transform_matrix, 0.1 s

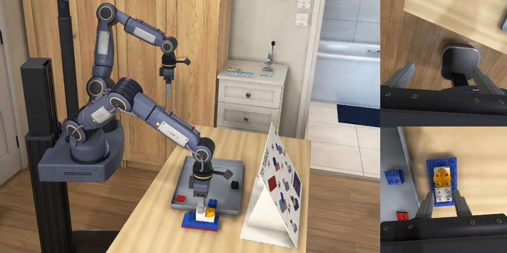R 504 -464 897, 0 0 -100, -17 -99 0, 36. L 376 234 1069, 0 0 -100, 0 -100 0, 110. Camera 412 -1752 1798, 3 91 -42, 100 -2 2
right matrix: 0.985 -0.172 -0.002 0.504 -0.172 -0.985 0.000 -0.464 -0.002 0.000 -1.000 0.897; gripper: 0.036
left matrix: 1.000 0.000 -0.002 0.376 0.000 -1.000 0.001 0.234 -0.002 -0.001 -1.000 1.069; gripper: 0.110

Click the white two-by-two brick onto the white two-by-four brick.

right matrix: 0.985 -0.170 -0.002 0.504 -0.170 -0.985 0.001 -0.465 -0.002 -0.001 -1.000 0.899
left matrix: 1.000 0.000 -0.002 0.375 0.000 -1.000 0.001 0.234 -0.002 -0.001 -1.000 1.069
